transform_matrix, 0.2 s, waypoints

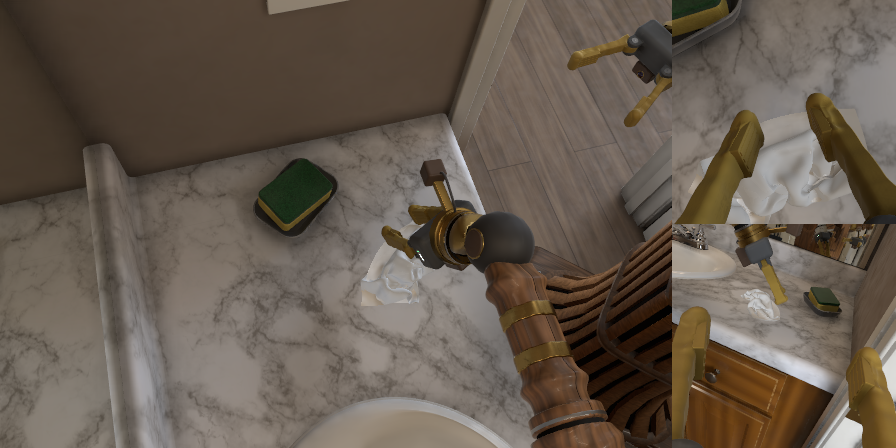R 352 -9 141, 45 89 -8, 89 -45 -1, 100. L 501 282 55, 55 -23 -81, -34 -94 4, 34. Camera 422 655 841, 19 -38 -91, -86 -50 3
right matrix: 0.042 0.894 0.446 0.352 0.064 -0.448 0.892 -0.009 0.997 -0.008 -0.076 0.141; gripper: 0.100
left matrix: 0.767 -0.336 0.547 0.501 -0.251 -0.941 -0.226 0.282 0.591 0.036 -0.806 0.055; gripper: 0.034

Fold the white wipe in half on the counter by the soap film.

right matrix: 0.041 0.894 0.446 0.351 0.064 -0.448 0.892 -0.009 0.997 -0.008 -0.076 0.141
left matrix: 0.768 -0.347 0.539 0.506 -0.259 -0.937 -0.234 0.280 0.586 0.040 -0.809 0.033
